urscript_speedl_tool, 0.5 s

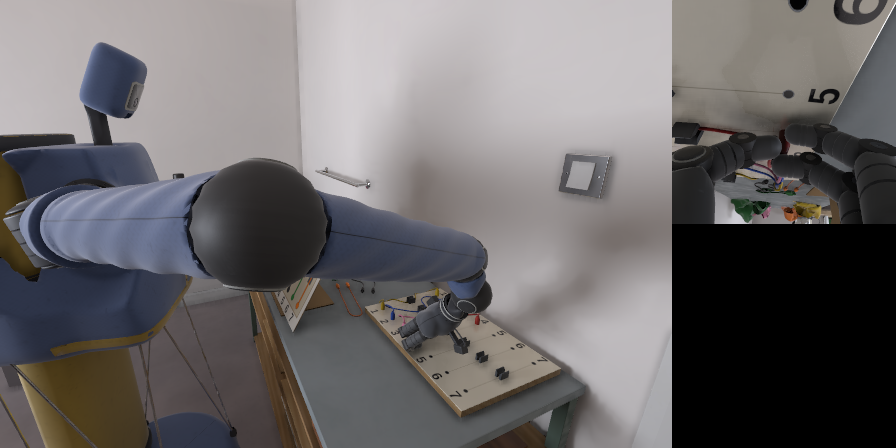R 207 532 704, -22 81 55, -92 1 -38, 0, tips 0 -14 159, 15 10 159, -15 -1 153. Base. Camera 566, 0 29 96, 100 1 0

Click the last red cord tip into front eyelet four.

speedl(in_tool([-0.007, -0.006, -0.013, 0.00, 0.00, 0.00]), a=5)
rq_move(254)
set_thumb([0.000, 0.000, 0.000])
set_index([0.000, 0.000, 0.000])
set_middle([0.000, 0.000, 0.000])
set_base([0.000, 0.000, 0.000])
